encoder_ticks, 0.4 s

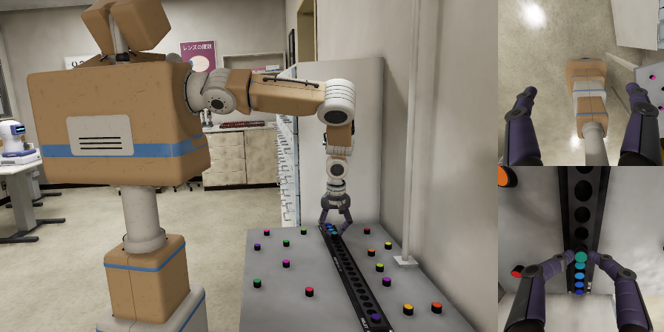R joints 38 84 -78 91 -42 -4 -11, 257 -554 41, 13 4 -99, -26 97 0, 16, tips 0 -16 145, 0 16 146. L joints 120 -7 -112 74 -74 35 -101, 407 48 330, 0 0 -100, 0 -100 0, 126, tips 0 75 146, 0 -74 147. Torso joints 627. Base. Camera -815 -608 523, 93 29 -22, 29 -96 -6
2479,2999,1159,3087,1570,1997,1926,16,0,-16,145,0,16,146,3410,1973,777,2886,1203,2447,904,126,0,75,146,0,-74,147,627,0,0,2048

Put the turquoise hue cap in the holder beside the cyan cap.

2473,2993,1156,3079,1580,1998,1923,1,0,-7,142,0,1,141,3410,1973,776,2885,1203,2448,903,126,0,75,146,0,-74,147,627,0,0,2048
